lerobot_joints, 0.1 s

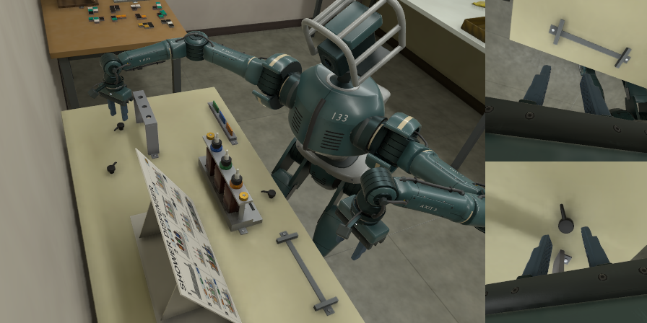R joints 110 82 -117 63 -84 85 -33, 388 -649 69, 0 0 -100, 24 -97 0, 43. L joints 118 63 -96 109 109 -103 31, 400 290 231, 0 -1 -100, -30 -95 1, 44. Torso joints 293. Base. Camera 1009 406 995, -58 -43 -69, -67 74 9
{"right_j1.pos": 110.1, "right_j2.pos": 81.5, "right_j3.pos": -116.9, "right_j4.pos": 63.4, "right_j5.pos": -84.3, "right_j6.pos": 85.3, "right_j7.pos": -32.9, "right_grip.pos": 39, "left_j1.pos": 118.2, "left_j2.pos": 62.6, "left_j3.pos": -95.9, "left_j4.pos": 109.2, "left_j5.pos": 109.0, "left_j6.pos": -103.5, "left_j7.pos": 30.9, "left_grip.pos": 40, "t1.pos": 292.7, "forward.pos": 0.0, "left.pos": 0.0, "turn_left.pos": 0.0}

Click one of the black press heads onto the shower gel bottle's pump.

{"right_j1.pos": 109.5, "right_j2.pos": 81.5, "right_j3.pos": -117.0, "right_j4.pos": 63.4, "right_j5.pos": -84.0, "right_j6.pos": 84.7, "right_j7.pos": -32.8, "right_grip.pos": 39, "left_j1.pos": 118.2, "left_j2.pos": 62.6, "left_j3.pos": -95.9, "left_j4.pos": 109.2, "left_j5.pos": 109.0, "left_j6.pos": -103.5, "left_j7.pos": 31.0, "left_grip.pos": 40, "t1.pos": 292.6, "forward.pos": 0.1, "left.pos": 0.0, "turn_left.pos": 0.0}
